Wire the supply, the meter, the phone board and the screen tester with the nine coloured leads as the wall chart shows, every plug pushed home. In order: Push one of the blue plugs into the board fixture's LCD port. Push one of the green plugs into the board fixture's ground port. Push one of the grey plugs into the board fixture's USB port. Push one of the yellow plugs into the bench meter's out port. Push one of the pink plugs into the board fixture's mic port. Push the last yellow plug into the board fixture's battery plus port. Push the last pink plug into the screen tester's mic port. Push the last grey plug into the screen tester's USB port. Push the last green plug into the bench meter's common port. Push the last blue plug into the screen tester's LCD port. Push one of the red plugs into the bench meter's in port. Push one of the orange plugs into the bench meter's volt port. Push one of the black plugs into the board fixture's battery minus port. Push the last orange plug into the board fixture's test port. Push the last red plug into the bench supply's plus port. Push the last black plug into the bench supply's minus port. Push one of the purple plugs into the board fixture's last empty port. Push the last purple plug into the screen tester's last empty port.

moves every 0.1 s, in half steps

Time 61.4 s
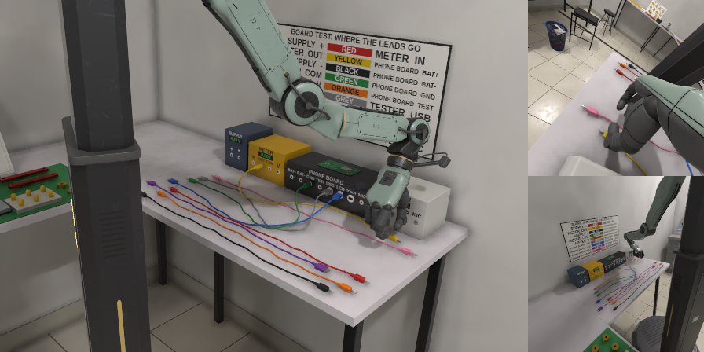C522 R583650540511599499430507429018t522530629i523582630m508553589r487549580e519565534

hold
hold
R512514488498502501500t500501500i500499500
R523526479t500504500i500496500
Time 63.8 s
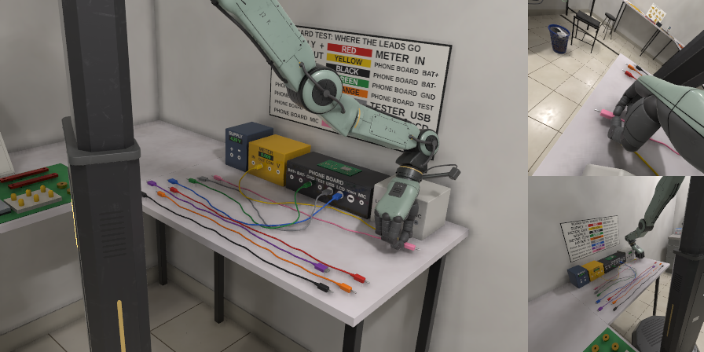C522 R587655535510599497432504427000t522544628i525563631m508552582r487549573e529559535

R491470500499484498500
R487466501500482496500
R486464502500480496500
R481460511498472496500m500500501r500500501
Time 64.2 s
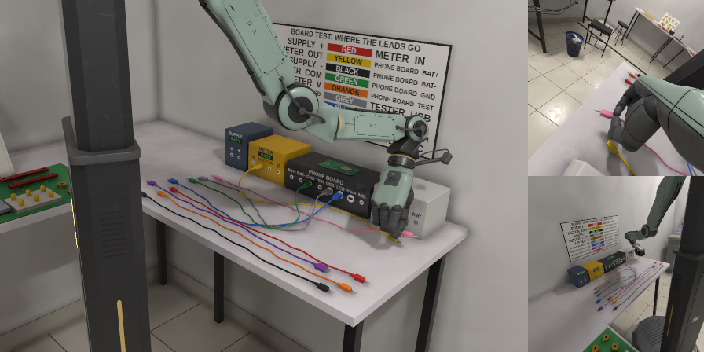C522 R585647535513599498443506418000t522544628i525563631m508552581r487550572e516568532

R475460522496462495500
R470466531496458495500
R468474536494456496500
R467482539493454494500
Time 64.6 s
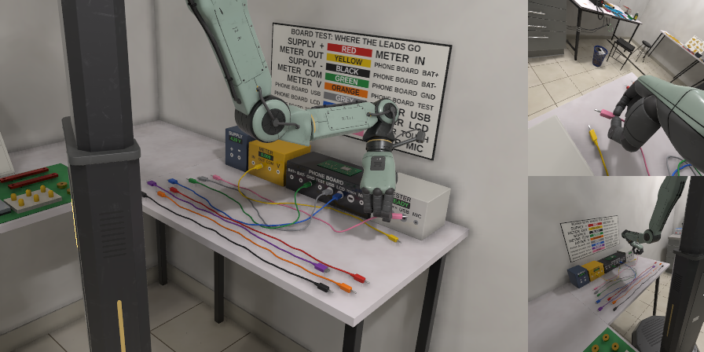C522 R578640542516599500473504404000t522544628i525563631m508552582r487550573e501574530

R467490539495454494500
R469494538498454495500
R469496538498456495500
R469500538498456495500
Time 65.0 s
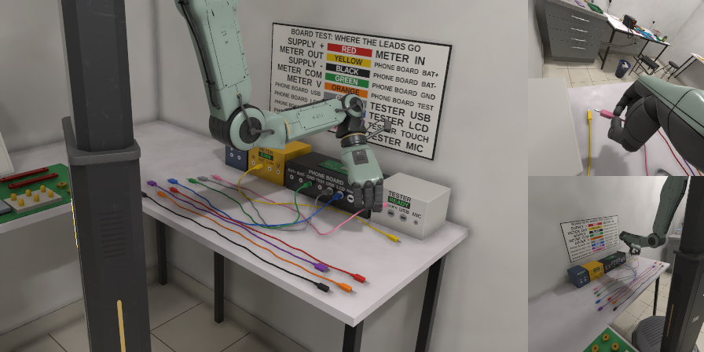C522 R572638551520598503507502400000t522544628i525563631m508552582r487550573e488579527

R469506538499454494500
R468512536501454493500
R467516534501456493500
R473522532502460495500
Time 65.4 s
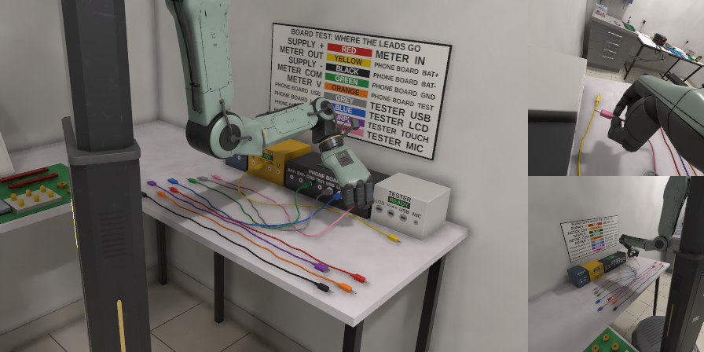C522 R565641559522597510541500409000t522544628i525563631m508552582r487550573e476581520

R476526529502466495500
R479526522503472497500
R484524518503478497500
R490518513501484497500
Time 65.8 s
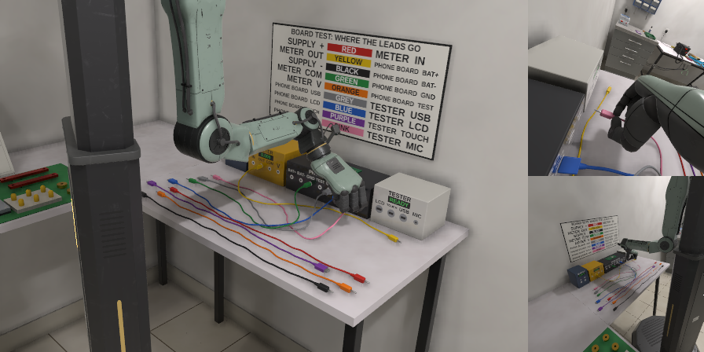C522 R561646564522596515558500419000t522544628i525563631m508552582r487550573e471581514

R492514506502490499500
R495510504502494499500
hold
R498502501500498500500
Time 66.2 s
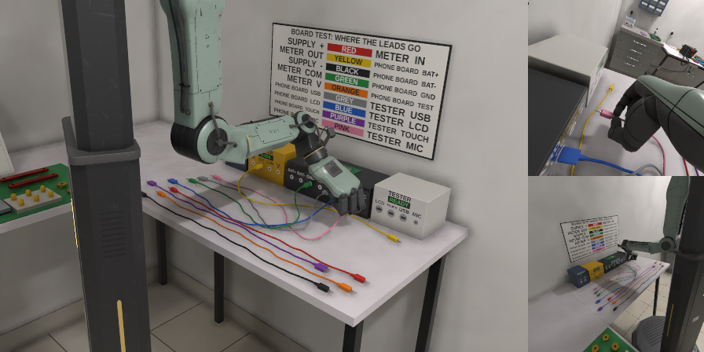C522 R560648565522596517561500421000t522544628i525563631m508552582r487550573e469581513

hold
R500500500
hold
hold
R505500506496500506500
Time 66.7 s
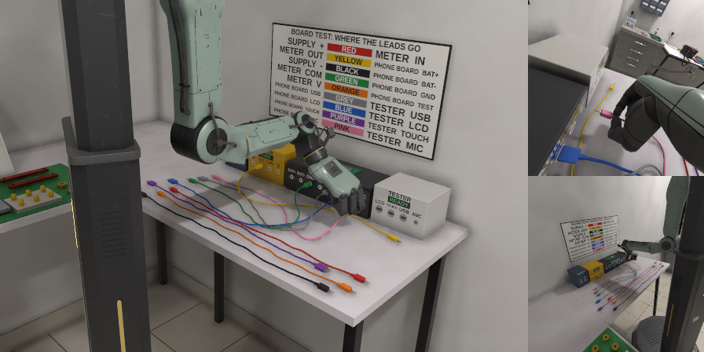C522 R560648565521596516562500421000t522544628i525563631m508552582r487550573e469581513

R508502514490502513500
R513502518488502516500
R513504518488502516500
R511502515492502512500
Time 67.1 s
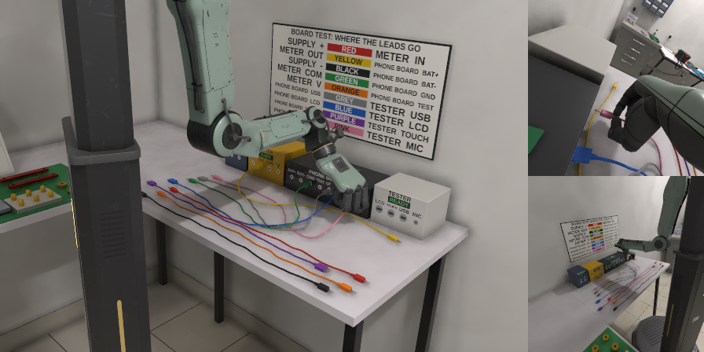C522 R562649569511599508561500420000t522544628i525563631m508552582r487550573e477581521

R509500509496500506500
R507500506
R508498507
R509498509
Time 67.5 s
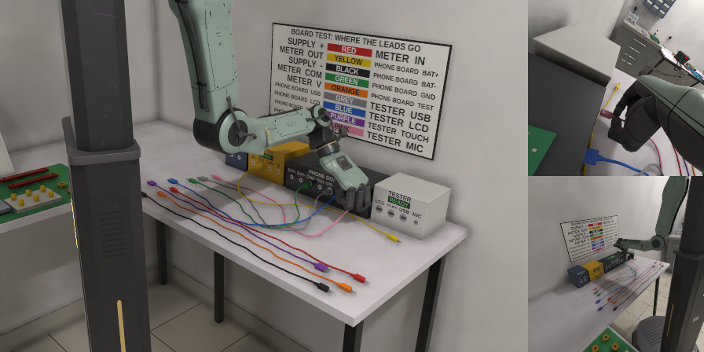C522 R563649570509599507561500420000t521544628i525563631m508552582r487550573e480580524

R508498512
R508498514
R511498515t502505498i501495497m500501499r500500499
R511498515t502506498i501494497m500501498r500501498
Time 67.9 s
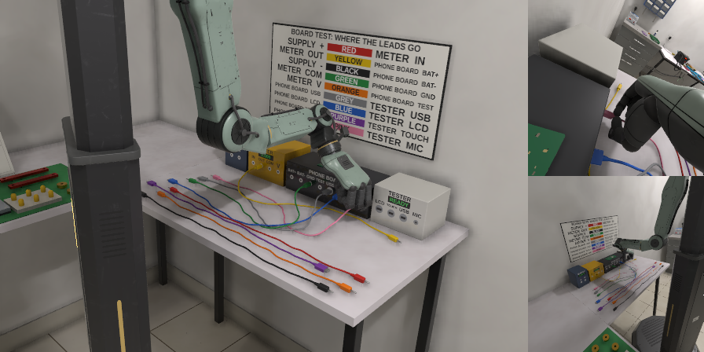C522 R564649572509599506560500420000t521544628i525563631m508553581r487550572e481580526

R514496516
R514496518t502507497i501492496m500500497r500501497
R515496519
R511498515
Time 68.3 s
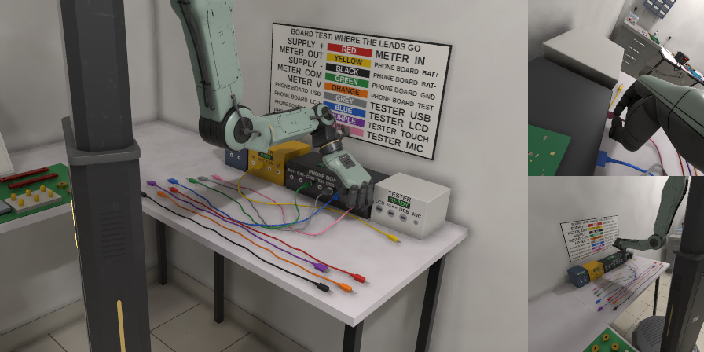C522 R565649572508599506560500420000t520545629i525563631m508553578r487551569e482579528

Rt503507496i502491495m500501498r500501498
hold
hold
R505498506i501492495
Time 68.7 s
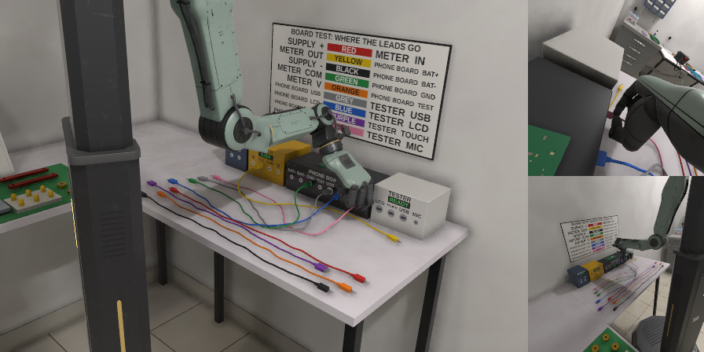C522 R565649572509599507560500420000t521545629i525563631m508554576r487552568e482579528

R502500499500500500500t502500499i500500497m500499504r500498503
R498500495t502491500i499512499m500497506r500499506
R495496494t502487501i498518500m500499507r500497510
R493478490t501486502i498517501r500498508
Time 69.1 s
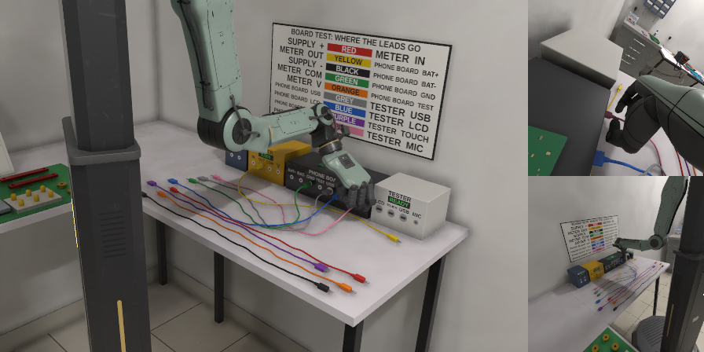C522 R565648572508599506560500420011t523535629i524577630m508552583r487549576e481580526

R495460485500498500500t500492501m499501508r500499506
R509456465502494499500t499497499
R523464444505488496500m500500504
R536486425506480495500
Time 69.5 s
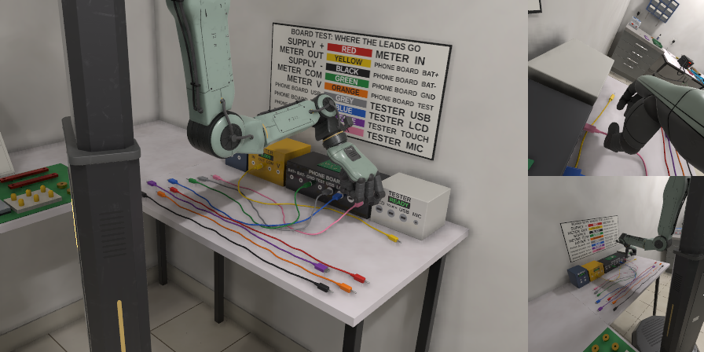C522 R568639562510599510566501425019t522530628i523583630m508553589r487549580e477581520

R545506414506478495500
R540522427506482495500
R529532448504486494500
R518532468502492495500
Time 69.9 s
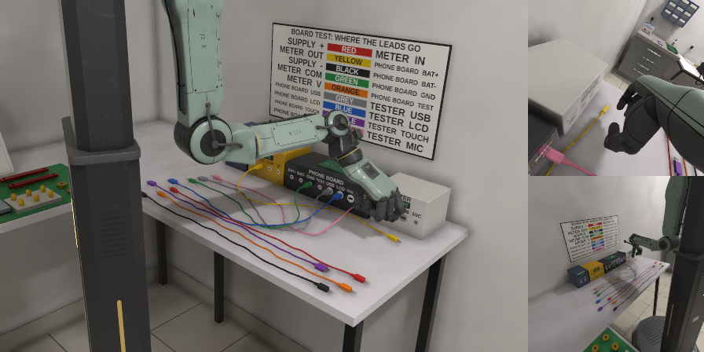C522 R576644548510598515575502434019t522530628i523583630m508553589r487549580e471581513

R512526482501496497500
R505516491
R503506497
R499502498499500498500
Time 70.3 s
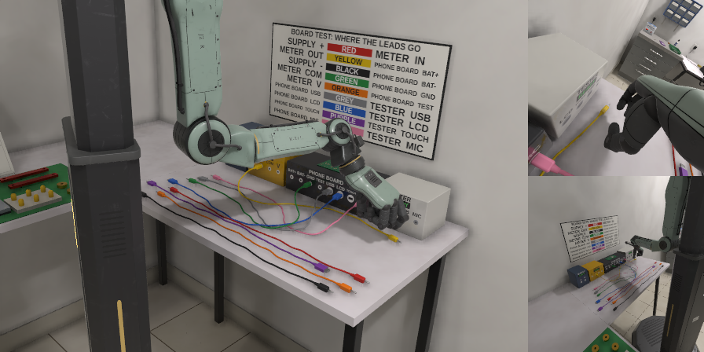C522 R577647546511598516576502435019t522530628i523583630m508553589r487549580e470581513

R500500500
hold
hold
R524514520
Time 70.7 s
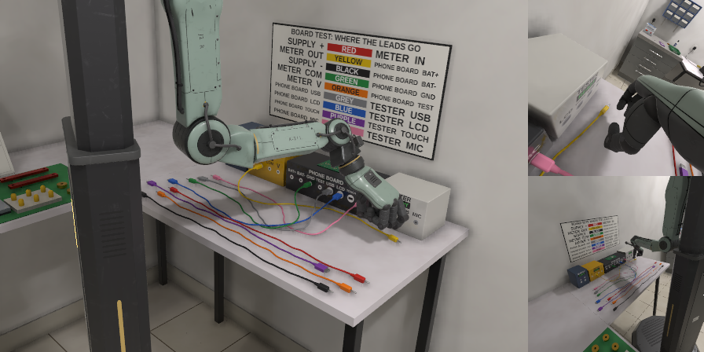C522 R577648547511598516576502435019t522530628i523583630m508553589r487549580e470581513

R548526538501498502500
R542532536
R524534524500500500500
R509532511
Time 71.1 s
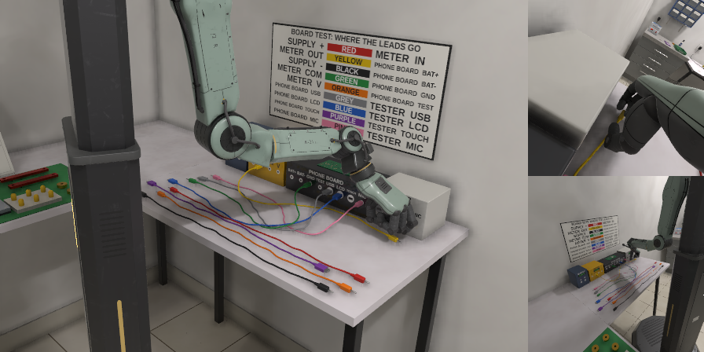C522 R586655554510598516577502436019t522530628i523583630m508553589r487549580e480581519

R501526502
R497518499
R499510498
R494504492500498500500
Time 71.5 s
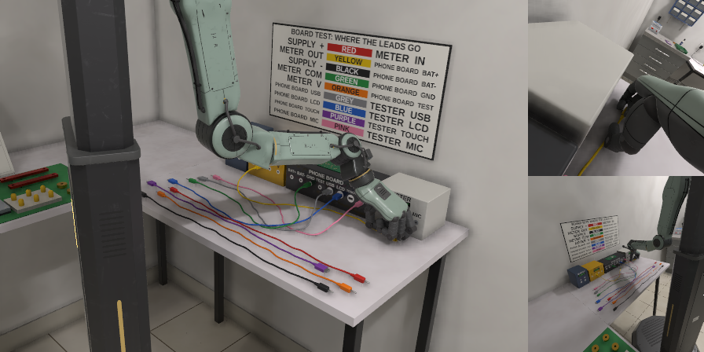C522 R585658554511598516577502436019t522530628i523583630m508553589r487549580e481580519

R484502483
R475500474500498500500t500500501
R468500468500496500500
R467502465
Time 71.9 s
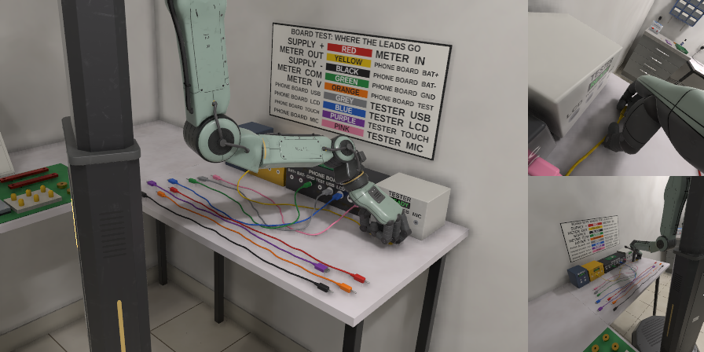C522 R580658548510598516578502438018t522530629i523583630m508553589r487549580e475581516

R467502465500498500500
R467502466500496500500
R470502467
R474502470500498500500
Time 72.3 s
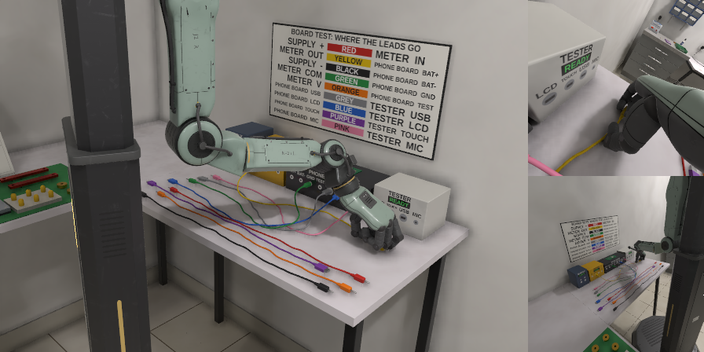C522 R573658541510598517579503439018t523530629i523583630m508553589r487549580e466581511

R479502477500496500500
R485502485
R490500492
R497482497498506501500
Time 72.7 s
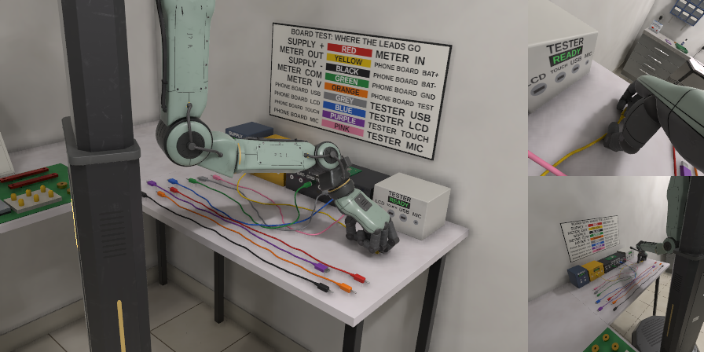C522 R570658537509598517580503440018t523530629i523583630m508553589r487549580e461581509

R499464503498516501500
R501462506500532500500
R498470505500548500500
R496480506500554500500
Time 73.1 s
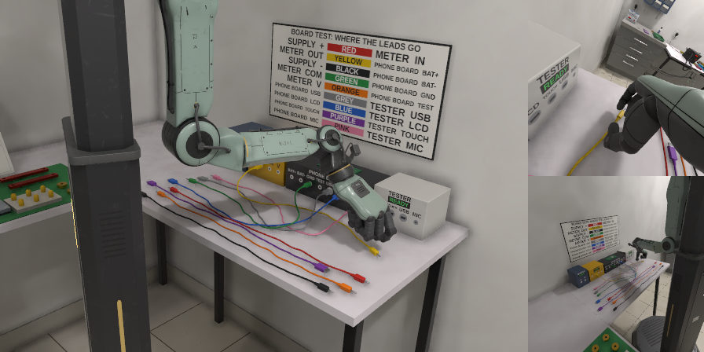C522 R569651538514598514560502420018t522530629i523583630m508553589r487549580e465581510

R496488506499554503500
R495494504499554503500
R496496506501556502500
R495498504501556502500
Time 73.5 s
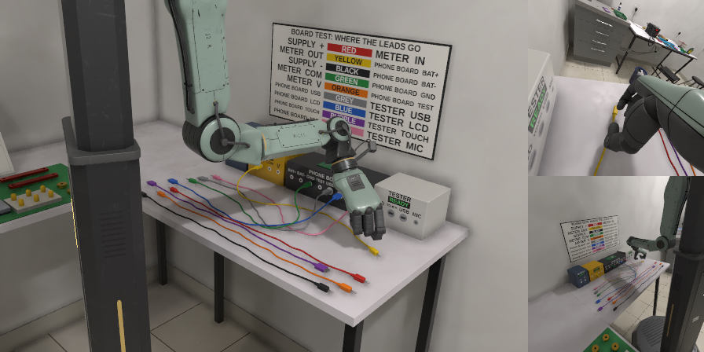C522 R568649539518598507522503403018t522530629i523583630m508553589r487549580e475581516

R495498504499554503500
R496500506499554503500
R496502506501556502500
R497502503501556502500
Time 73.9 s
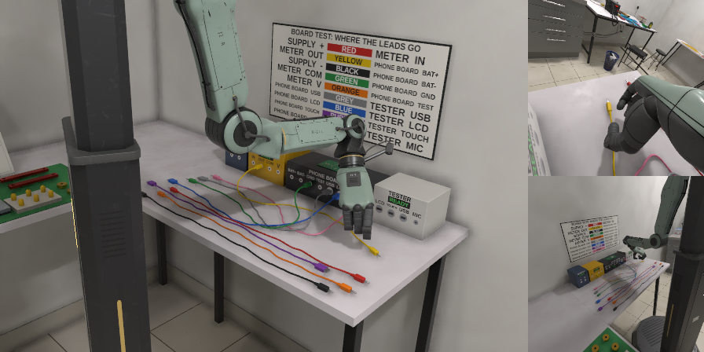C522 R567650540519598500480504402018t522530629i523583630m508553589r487549580e486579524

R497502503501554502500
R495504504501554502500
R495504504501554502500
R499502503501546502500
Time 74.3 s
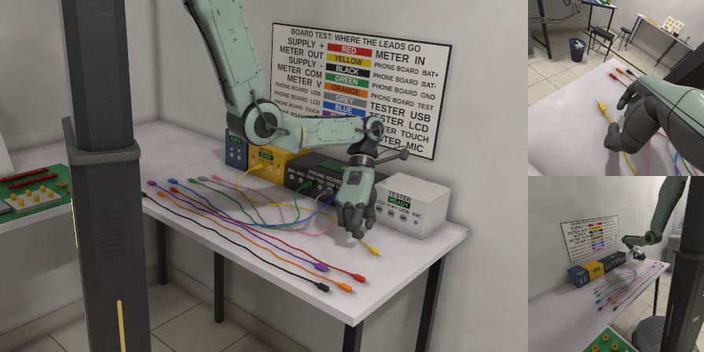C522 R566650540518598493443504418019t522530629i523583630m508553589r487549580e497576529

R499502503501536502500
R499502503501526502500
R498502501501518502500
R498502501501510502500
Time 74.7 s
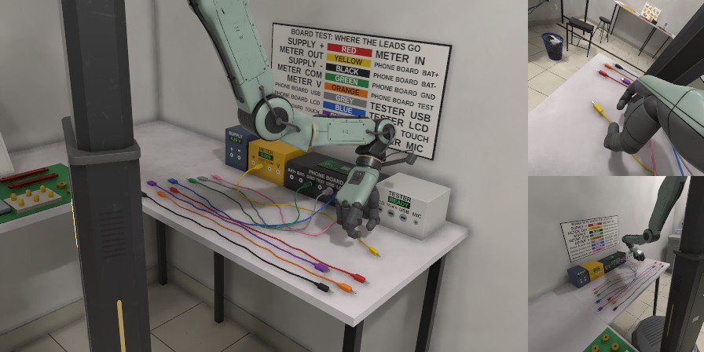C522 R566651540515598490429504429019t522530629i523583630m508553589r487549580e503574531

hold
hold
hold
R510512487505514506500t500503500i500497500
R515524476510530513500t500505499i500495500
